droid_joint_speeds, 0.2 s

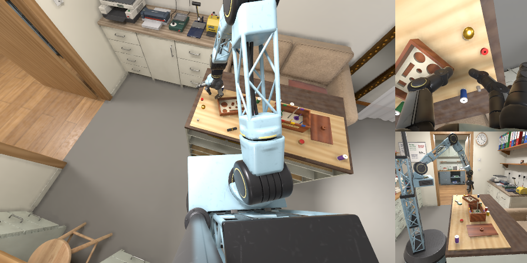R joints -8 47 -4 106 7 26 -46, 697 55 97, 0 0 -100, 71 71 0, 34, tips 0 -30 176, 30 125 157, 0 28 178, -30 121 160. Torso joints 662. Camera 1 200 951, 43 -2 -90, -5 -100 0

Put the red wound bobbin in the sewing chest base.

[-0.32, 0.28, -0.02, -0.33, 0.03, 0.09, 0.26, 0.77, 0.000, 0.000, 0.000, 0.000, 0.000, 0.000, 0.000, 0.000, 0.000, 0.000, 0.000, 0.000, -0.001]
